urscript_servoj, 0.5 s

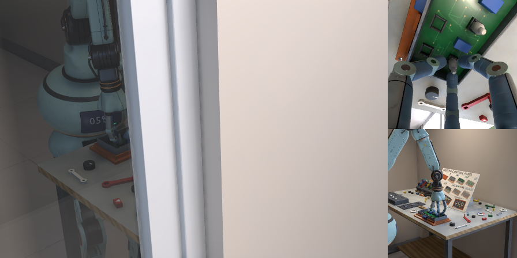R joints 10 16 134 14 18 -35, 330 -47 55, 6 4 -100, 97 22 7, 22, tips 0 -19 146, 16 9 146, -17 9 147. Torso joints 251. Base. Camera 1956 -633 905, -80 41 -44, 47 88 -4
servoj([0.1665, 0.2851, 2.3431, 0.2480, 0.3152, -0.6178])
rq_move(216)
set_thumb([0.000, -0.019, 0.146])
set_index([0.016, 0.009, 0.146])
set_middle([-0.017, 0.009, 0.147])
set_torso([0.251])
set_base([0.000, 0.000, 0.0000])

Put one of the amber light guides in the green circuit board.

servoj([-0.0693, 0.1901, 2.2908, 0.0493, 0.4545, -0.2642])
rq_move(212)
set_index([0.017, 0.010, 0.146])
set_middle([-0.018, 0.010, 0.147])
